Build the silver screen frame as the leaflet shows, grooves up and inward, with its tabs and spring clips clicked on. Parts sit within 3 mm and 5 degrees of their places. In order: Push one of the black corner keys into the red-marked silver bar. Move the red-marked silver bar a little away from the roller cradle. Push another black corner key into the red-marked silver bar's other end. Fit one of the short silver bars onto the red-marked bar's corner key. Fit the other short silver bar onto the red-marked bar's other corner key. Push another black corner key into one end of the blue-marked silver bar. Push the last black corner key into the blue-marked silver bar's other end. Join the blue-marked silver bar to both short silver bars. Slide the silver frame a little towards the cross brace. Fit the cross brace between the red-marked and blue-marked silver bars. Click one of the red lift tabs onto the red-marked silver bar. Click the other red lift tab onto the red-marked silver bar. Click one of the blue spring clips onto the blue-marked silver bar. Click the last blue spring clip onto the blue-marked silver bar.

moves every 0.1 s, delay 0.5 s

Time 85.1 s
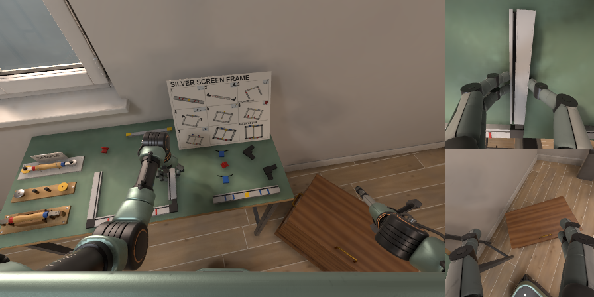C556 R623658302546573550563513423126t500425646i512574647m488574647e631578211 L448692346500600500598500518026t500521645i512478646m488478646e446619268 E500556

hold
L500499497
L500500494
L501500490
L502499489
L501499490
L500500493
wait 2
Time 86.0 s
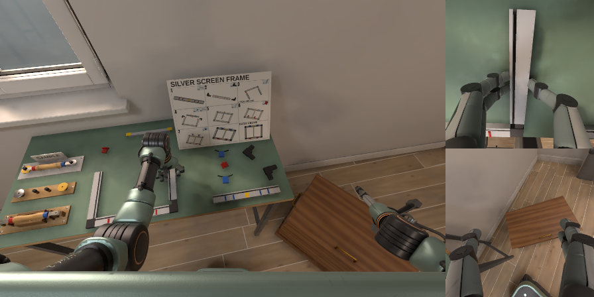C556 R623658302546573550563513423126t500425646i512574647m488574647e631578211 L449692344500600500598500518026t500521645i512478646m488478646e447620265 E500556

hold
hold
hold
L499499499t500493498i500506498m500507498
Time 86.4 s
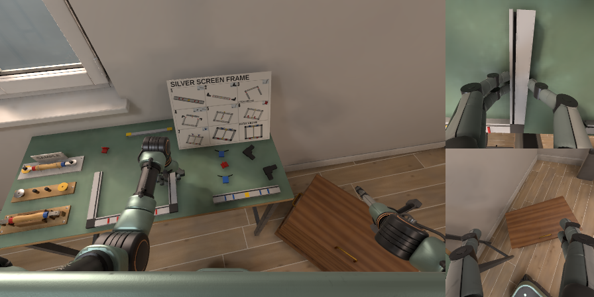C556 R623658302546573550563513423126t500425646i512574647m488574647e631578211 L449692341500600500598500518026t500521645i512478646m488478646e447621263 E500556

Lt500499500i500501500m500501500
L500498499t500501500i500498500m500498500
L500497499t500503500i500497500m500497500
L499492499t500503500i500496500m500496500
L499486499502502500500t500508500i500494500m500494500
L499481501509509500500t500506500i500496500m500496500
L499478504517515500500
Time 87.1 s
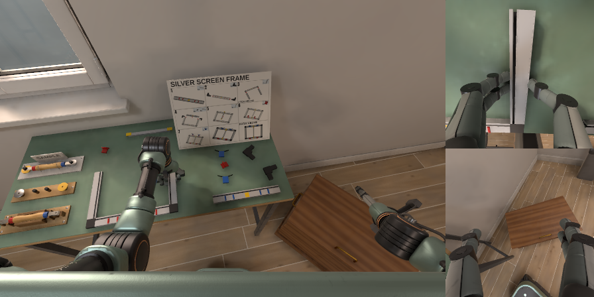C556 R623658302546573550563513423126t500425646i512574647m488574647e631578211 L449691341500600500598500518028t500522646i512477647m488477647e448621263 E500556

L499479505522520502500
L499483506524522504500t500501500
L499486507525521506500
L499488507524519507500
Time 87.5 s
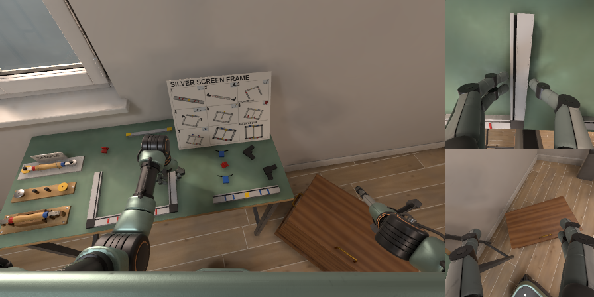C556 R623658302546573550563513423126t500425646i512574647m488574647e631578211 L450687341500600503599500515038t500527646i512472647m488472647e448622259 E500556

L499492504516513505500
L499497502508506502500
L499499501
hold
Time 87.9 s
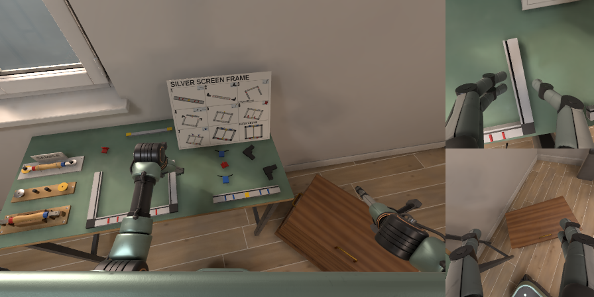C556 R623658302546573550563513423126t500425646i512574647m488574647e631578211 L450679345501594534599504486042t500530646i512471647m488471647e449625244 E500556

hold
hold
hold
hold
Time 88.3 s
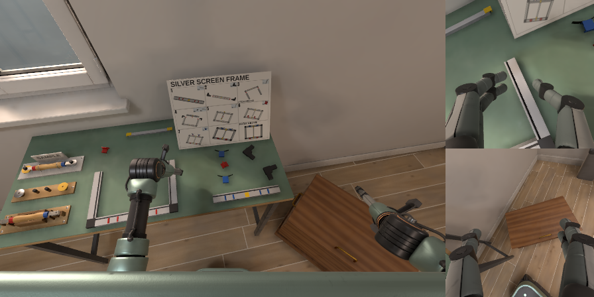C556 R623657302546573550563513423126t500425646i512574647m488574647e631578212 L450676348503585552595514472042t500530646i512471647m488471647e449626238 E500556

L498499498
hold
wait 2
B500497497
B500487488
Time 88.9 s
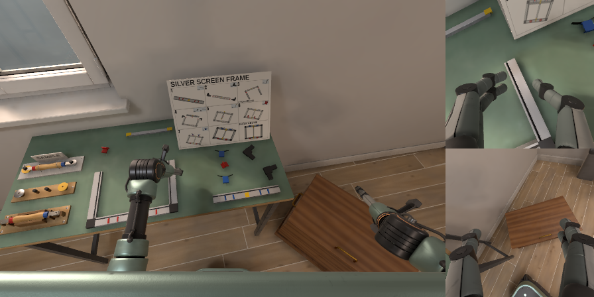C556 R623658302546573550563513423126t500425646i512574647m488574647e631578211 L450676347503585552595514472042t500530646i512471647m488471647e448626237 E500556

B500473476
B500460465
B500450456
L505498499 B500441448
B499439445
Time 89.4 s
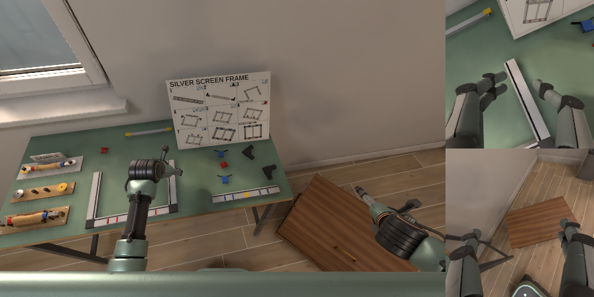C556 R623657302547573550563512423126t500425646i512574647m488574647e632578211 L450677347503585552595514472042t500530646i512471647m488471647e450626237 E500556

B499440446
B499442447
B499450455
B499459462
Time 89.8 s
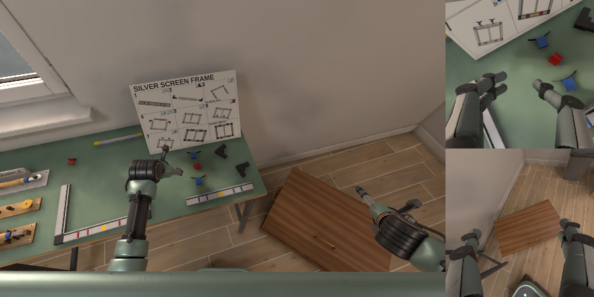C556 R623657302546573550563512423126t500425646i512574647m488574647e632578211 L450677347503585552595514472042t500530646i512471647m488471647e449626237 E500556

B500472474
B500486486
hold
hold
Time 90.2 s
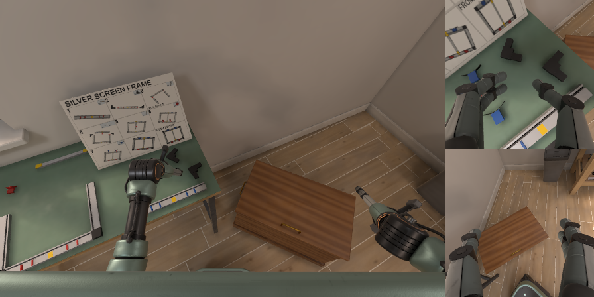C556 R622658302546573550563513423126t500425646i512574647m488574647e627578213 L449676347502585552595514472042t500530646i512471647m488471647e444626236 E500556

hold
hold
hold
hold
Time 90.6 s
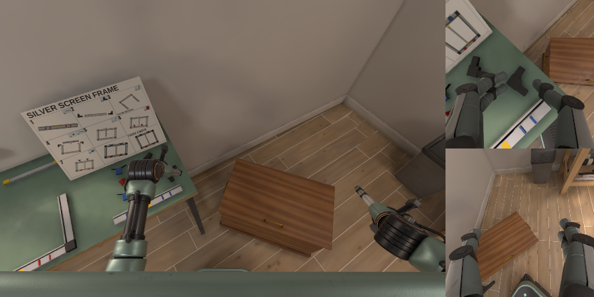C556 R621658302546573550563513424126t500425646i512574647m488574647e628579211 L448676347502585552595515472042t500530646i512471647m488471647e445626237 E500556

hold
hold
hold
L499499500499501500500
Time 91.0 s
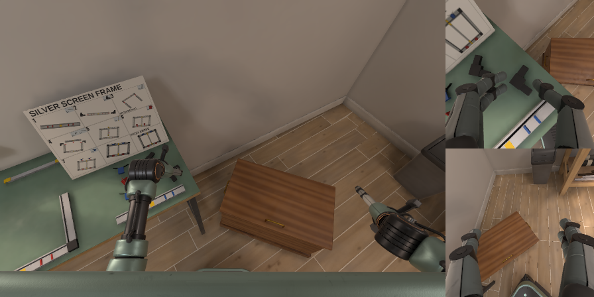C556 R623657302546573550563513423126t500425646i512574647m488574647e631578211 L450677347503585552595514472042t500530646i512471647m488471647e449626237 E500556

L500500502496504502500
L500501504492507504500
L499502507487512506500
L499503510483516507500
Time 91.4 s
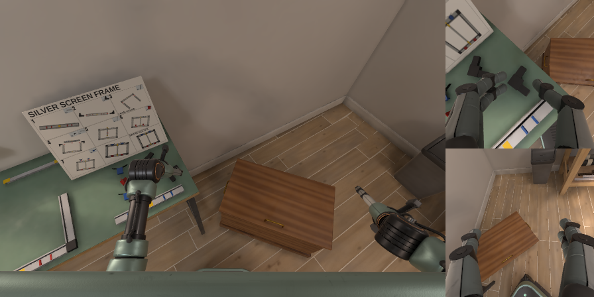C556 R623658302546573550563513423126t500425646i512574647m488574647e630578211 L449676347503585552595514472042t500530646i512471647m488471647e448626237 E500556

L499504512481518506500
L499505511480518505500
L499506510481519504500
L500506509483518503500
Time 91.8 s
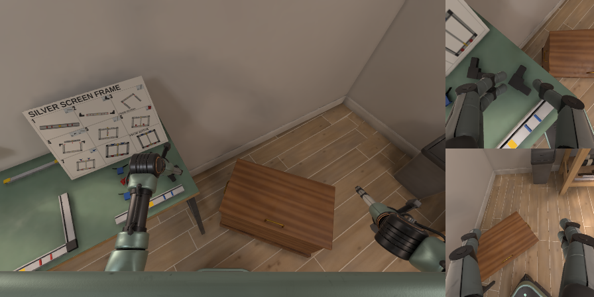C556 R623658302546573550563513423126t500425646i512574647m488574647e630578212 L449677349503591542591515461042t500530646i512471647m488471647e447625245 E500556

L499506507486514501500
L499505504490509500500
L499505501495504500500
L499504500
